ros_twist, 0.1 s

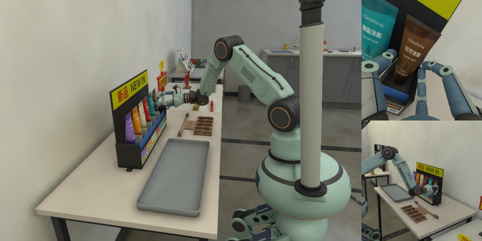R 631 -220 156, 95 30 -10, 30 -95 -6, 41, tips 0 -66 147, 9 5 146, -9 5 147. Base. Camera 29 900 567, 35 -85 -39, -93 -38 -1

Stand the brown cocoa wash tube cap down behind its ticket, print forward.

twist: {linear: {x: -0.149, y: -0.049, z: 0.039}, angular: {x: 0.00, y: 0.00, z: 0.00}}
gripper: {position: 0.041}
thumb: {thumb_x: 0.000, thumb_y: 0.000, thumb_z: 0.000}
index: {index_x: 0.000, index_y: 0.000, index_z: 0.000}
middle: {middle_x: 0.000, middle_y: 0.000, middle_z: 0.000}
cmd_vel: {linear: {x: 0.000, y: 0.000}, angular: {z: 0.00}}
